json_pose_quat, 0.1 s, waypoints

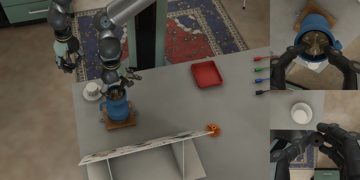R 531 -219 210, 1 -1 -100, 42 -91 1, 21, tips 0 -17 145, 23 12 145, 0 22 147, -23 13 145. L 613 -39 178, 1 0 -100, 76 -65 1, 29, tips 0 24 145, 23 -102 129, 0 -22 147, -23 -102 129. Base. Camera 1291 155 1135, -58 -10 -81, -13 99 -3
{"right": {"position": [0.531, -0.219, 0.210], "rotation": [0.005, 0.976, 0.218, 0.003], "gripper": 0.021, "thumb": [0.000, -0.017, 0.145], "index": [0.023, 0.012, 0.145], "middle": [0.000, 0.022, 0.147], "ring": [-0.023, 0.013, 0.145]}, "left": {"position": [0.613, -0.039, 0.178], "rotation": [0.002, 0.908, 0.418, 0.004], "gripper": 0.029, "thumb": [0.000, 0.024, 0.145], "index": [0.023, -0.102, 0.129], "middle": [0.000, -0.022, 0.147], "ring": [-0.023, -0.102, 0.129]}, "base": [0.000, 0.000, 0.000]}

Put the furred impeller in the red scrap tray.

{"right": {"position": [0.530, -0.219, 0.211], "gripper": 0.006, "thumb": [0.000, -0.009, 0.143], "index": [0.023, 0.011, 0.145], "middle": [0.000, 0.011, 0.144], "ring": [-0.023, 0.012, 0.145]}, "left": {"position": [0.613, -0.038, 0.178], "rotation": [0.003, 0.910, 0.415, 0.004], "gripper": 0.016, "thumb": [0.000, 0.017, 0.145], "middle": [0.000, -0.016, 0.147]}}
